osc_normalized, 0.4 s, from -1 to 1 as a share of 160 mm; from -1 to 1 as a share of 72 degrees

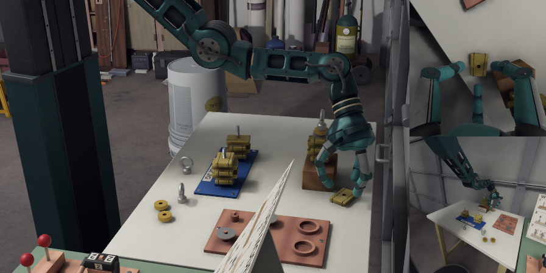R 622 76 42, -1 0 -100, -77 64 1, 56, tips 0 -37 153, 32 18 152, -31 18 153. Base. Camera 904 -974 647, -47 78 -42, 87 50 -5

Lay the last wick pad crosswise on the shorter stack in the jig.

[-0.022, 0.005, -0.108, 0.000, -0.007, 0.015, 0.24, 0.000, 0.000, 0.000, 0.000, 0.000, 0.000, 0.000, 0.000, 0.000, 0.000, 0.000, 0.000]
